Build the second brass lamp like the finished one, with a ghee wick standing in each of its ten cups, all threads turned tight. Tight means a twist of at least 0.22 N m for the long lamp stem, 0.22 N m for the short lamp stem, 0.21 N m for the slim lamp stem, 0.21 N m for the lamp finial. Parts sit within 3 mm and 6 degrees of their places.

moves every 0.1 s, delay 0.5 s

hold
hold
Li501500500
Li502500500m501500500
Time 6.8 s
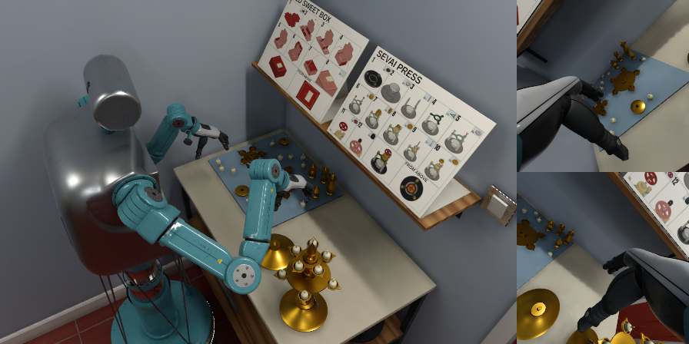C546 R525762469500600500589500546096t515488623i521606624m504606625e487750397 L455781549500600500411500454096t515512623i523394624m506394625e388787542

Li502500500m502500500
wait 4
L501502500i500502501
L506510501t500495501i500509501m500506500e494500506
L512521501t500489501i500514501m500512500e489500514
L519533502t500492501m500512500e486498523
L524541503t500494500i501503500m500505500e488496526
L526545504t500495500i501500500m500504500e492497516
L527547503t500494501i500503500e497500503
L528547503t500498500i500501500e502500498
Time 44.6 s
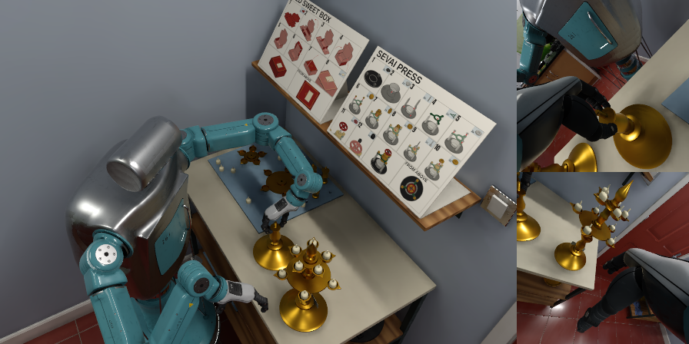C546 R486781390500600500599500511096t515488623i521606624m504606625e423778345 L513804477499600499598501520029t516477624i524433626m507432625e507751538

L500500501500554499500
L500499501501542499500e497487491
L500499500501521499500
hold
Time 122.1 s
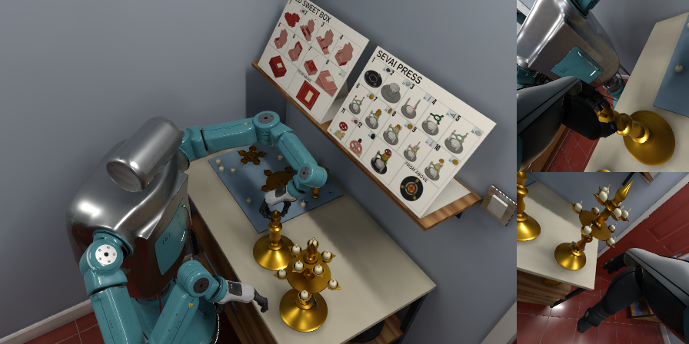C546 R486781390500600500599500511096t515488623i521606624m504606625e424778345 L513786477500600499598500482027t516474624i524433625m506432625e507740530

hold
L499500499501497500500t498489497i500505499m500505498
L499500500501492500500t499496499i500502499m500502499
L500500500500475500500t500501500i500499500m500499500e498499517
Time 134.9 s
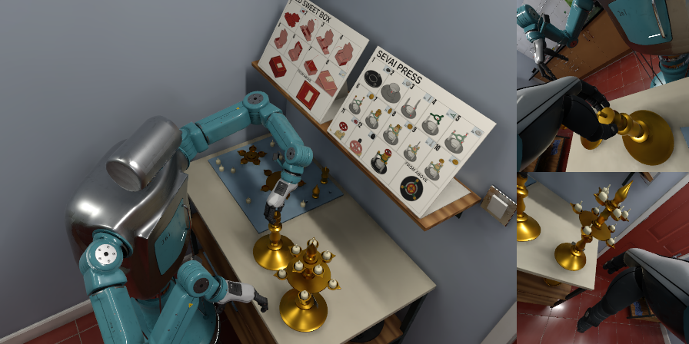C546 R486780390500600500599500511096t515488623i521606624m504606625e423778345 L513787477500600501540499592033t516477624i524429625m507429626e496738562

L500500500500458500500e501493495
L500500499500456500500e509498488
L501500499500453500500
L501499499500451500500
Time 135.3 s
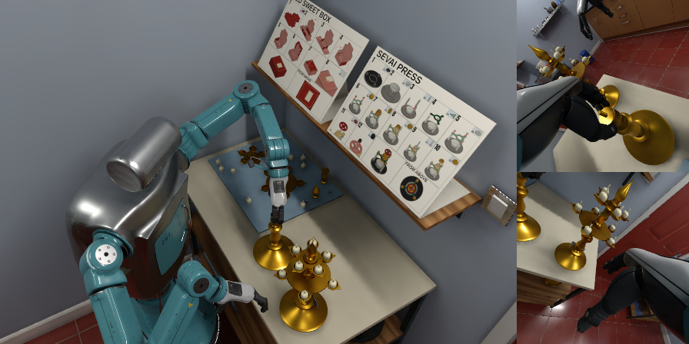C546 R486780390500600500599500511096t515488623i521606624m504606625e423777345 L513787477500600501472500596034t515478624i524429625m507429625e489732569

L500500499500449500500
L500500500500455499500e514480455
L500500500500474499500
hold
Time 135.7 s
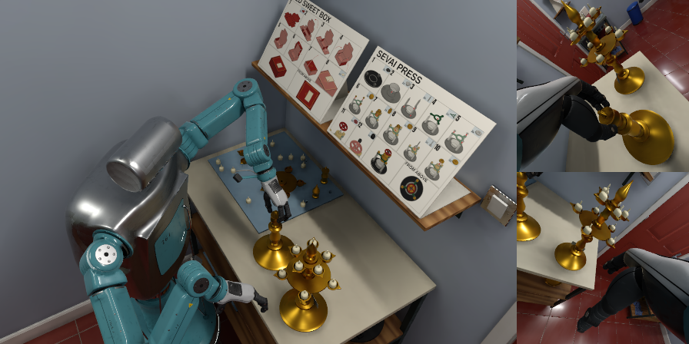C546 R486781390500600500599500511096t515488623i521606624m504606625e423777345 L513787477500600501420499560034t515478624i524429625m507429625e492730565

hold
hold
Lt500499500i500501500
L500500500500502500500t500495500i500505500m499504500
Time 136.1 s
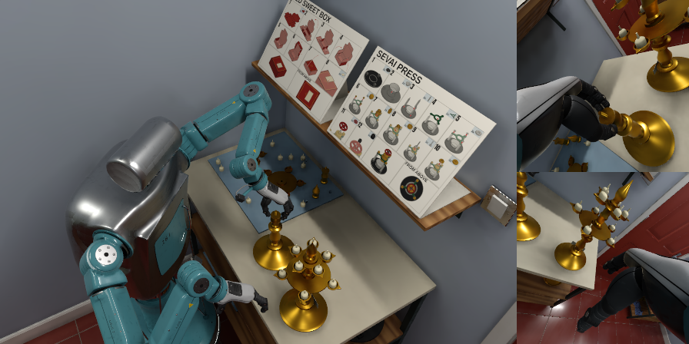C546 R486781389500600500599500511096t515488623i521606624m504606625e423777345 L513787476500600500400500506034t515478624i524429625m507429625e497723550

L500500500500505500500
L500500500500511500500t500496500i500505500m500504500
L500500500500529501500t500499500i500502500m501500500
L500501500500546501500t500494499i499503499m500502499
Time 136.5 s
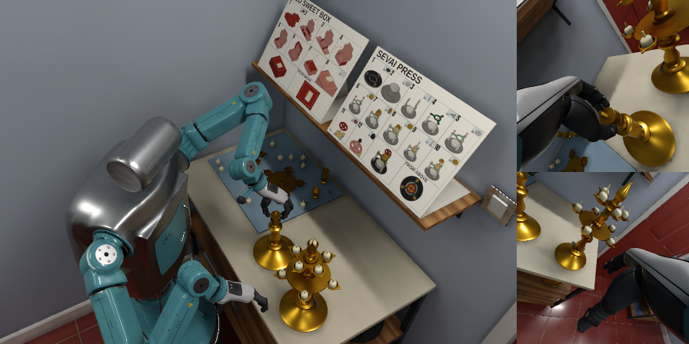C546 R486780390500600500599500511096t515488623i521606624m504606625e423777345 L513787477500600500400500505034t515478624i524429625m507429625e498723549

L500500501500551500500t500489497i499506498m500504498e482519542
L500500501499549499500t500486496i499507498m499506498
L500499500499546500500t499488497
L501499500499544500500t499488497i499508498
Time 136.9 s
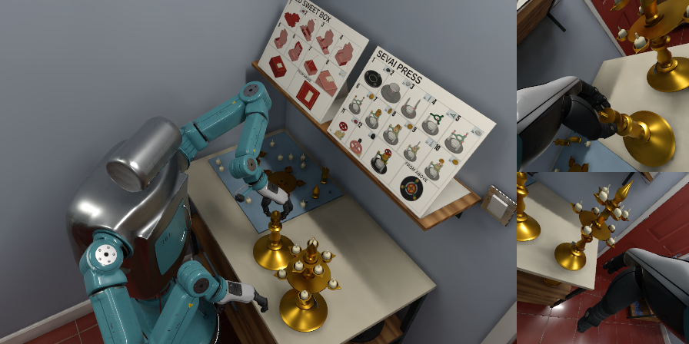C546 R486781389500600500599500511096t515488623i521606624m504606625e423777345 L513787476499600500404499526029t516476625i524432626m507431625e496725555

L501499500499544500500m500506498
Re500499500 L501499500500545500500e509518495
L501499500500546500500e515523487
L501500500500549500500
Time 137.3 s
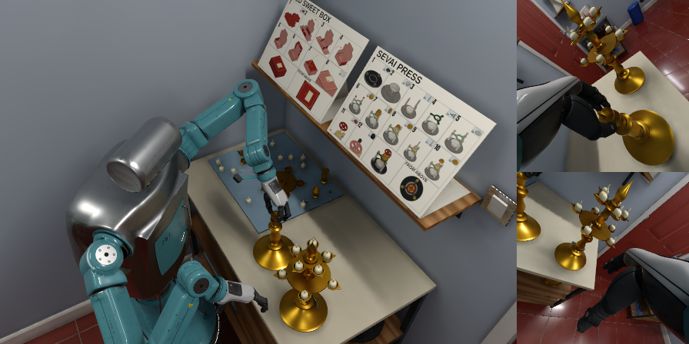C546 R486781390500600500599500511096t515488623i521606624m504606625e423778345 L513787477500600501445499583027t516474624i524432625m506431625e490733569

L500500500500553500500
L500499499500556501500e523506461
L500499499500557501500
L500499499500557500500e520501451
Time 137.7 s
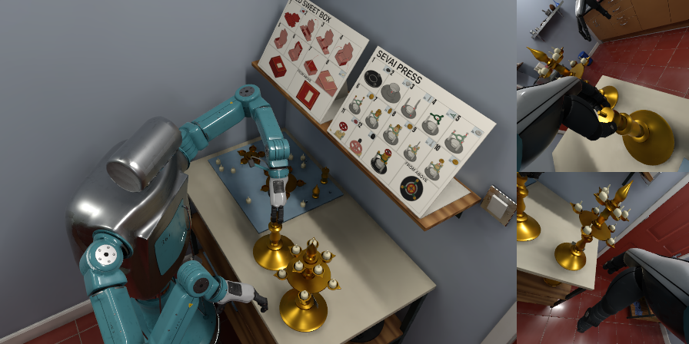C546 R486780390500600500599500511096t515488623i521606624m504606625e423777345 L513787477500600501507499600027t516474624i524432625m506432625e493741567

L499499499501557500500e516496449
L499499499501557500500e512492449
L499499499501557500500e507490454
L499499500501543500500e503488467
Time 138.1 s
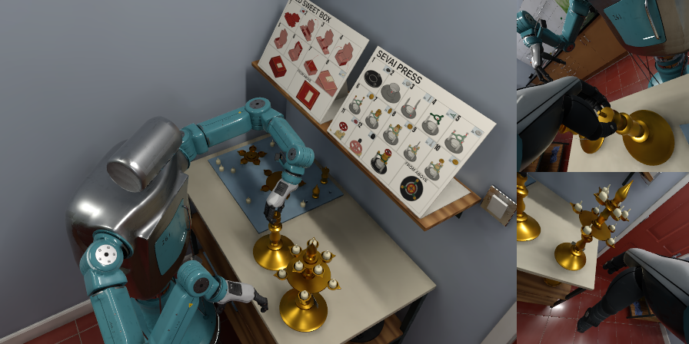C546 R486780390500600500599500511096t515488623i521606624m504606625e423777345 L513787477500600500576500565027t516474624i524432625m506432625e502744552

L499499500502520500500
hold
L499499500501501500500
hold
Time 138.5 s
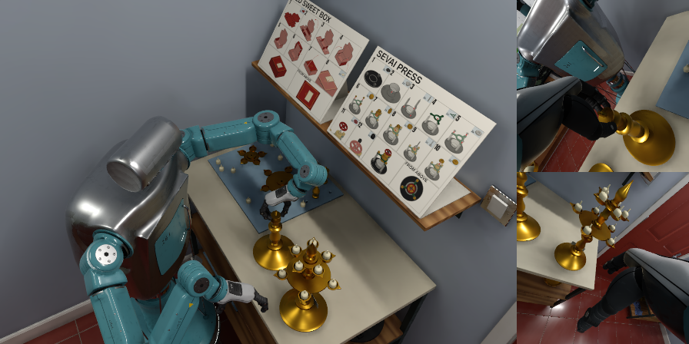C546 R486780390500600500599500511096t515488623i521606624m504606625e423777345 L513787477500600499599500488027t516474624i524433625m506432625e507742533

hold
L499499500500497500500t499491498i499505499m500504499
L499499500500491500500t500497500i500501500m500501500
L499499500500474500500t500501500i500499500m500499500
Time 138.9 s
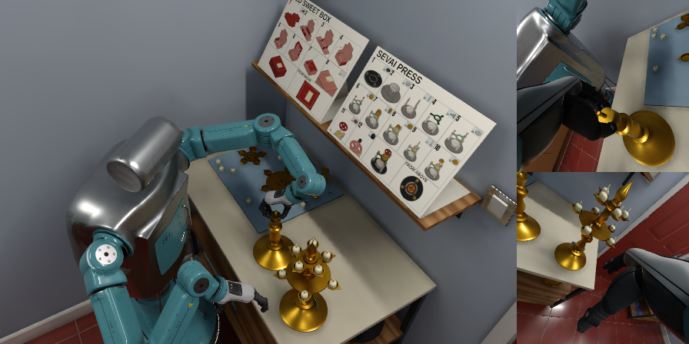C546 R486781390500600500599500511096t515488623i521606624m504606625e423777345 L513787477500600500596500471027t516474624i524433625m506432625e507740529

L500500500500455500500t501501500i500498500m500499500e495499533
L500500500500446500500t501501500i500498500m500498500
L500499501500444500500t501501500m500498500
L500499500499444500500i500499500e483496548
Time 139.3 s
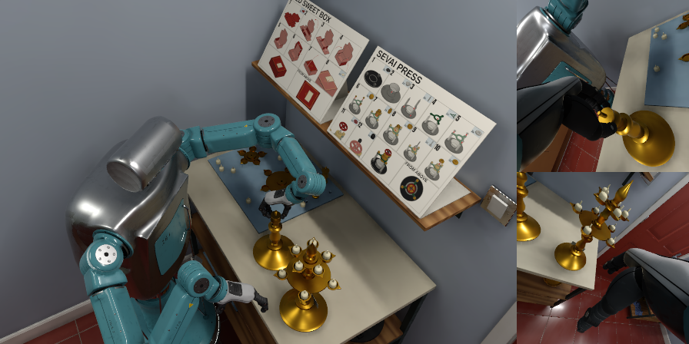C546 R486781390500600500599500511096t515488623i521606624m504606625e423777345 L513787477500600500597500476028t515475624i524433625m506432625e507740530

L500500500499444500500
L500500501499443500500i500499500
L500499501499444500500i500498500e476492538
L500499500499449500500
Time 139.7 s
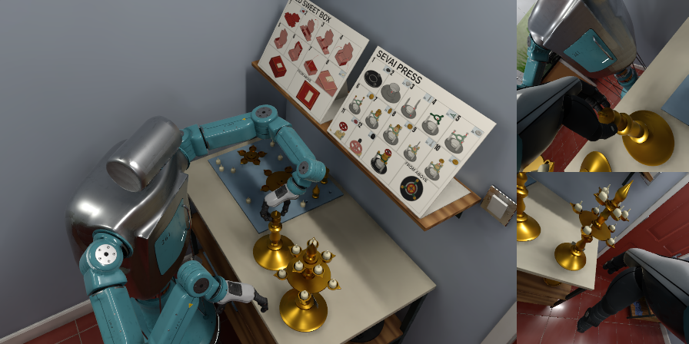C546 R486780390500600500599500511096t515488623i521606624m504606625e423777345 L513787477501600501589499546032t516477624i524431626m506430625e504741546

L500499500499454500500m500499500e482485519
L500500500499457500500t499500500
L500500500499458500500
L499500500500459500500e497484496
